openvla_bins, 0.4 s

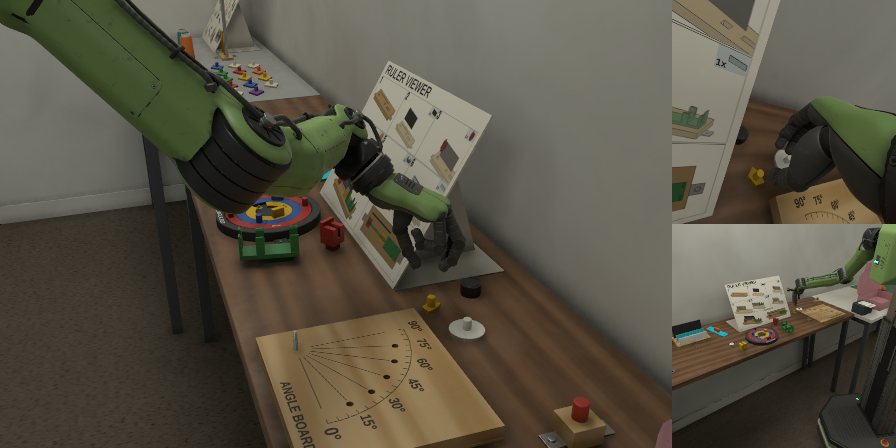R 134 51 992, 16 92 35, 94 -3 -35, 26, tips 15 26 124, 24 67 125, 6 67 125, -10 40 66. Base. Camera 548, -2 -91 -42

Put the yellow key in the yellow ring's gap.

130 128 128 128 128 128 70 128 128 128 128 128 128 128 128 128 128 128 128 128 128 128
